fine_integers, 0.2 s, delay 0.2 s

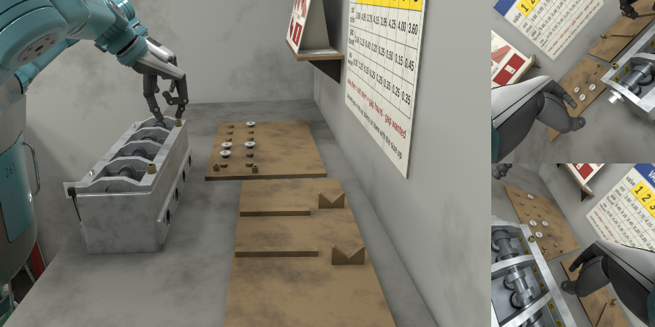R 497 -51 197, 0 0 -100, 98 22 0, 13, tips 15 27 124, 15 66 125, 6 44 74. L 497 234 197, 1 0 -100, -95 33 0, 13, tips 16 -27 124, 15 -67 125, 6 -43 74. Base. Camera 476 -936 430, 19 91 -38, 98 -22 -4
49686,-5059,19695,19645,24500,-26,1326,1478,2680,12443,1541,6647,12530,636,4366,7410,49706,23413,19658,-18210,25541,-36,1336,1556,-2701,12442,1505,-6733,12545,636,-4341,7414,0,0,0

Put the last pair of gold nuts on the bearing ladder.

49656,-5223,19714,19655,24501,4,1335,1494,2672,12442,1448,6703,12525,628,4375,7327,49666,23252,19710,-18200,25536,-13,1314,1558,-2650,12451,1454,-6769,12541,630,-4362,7426,-289,2857,267
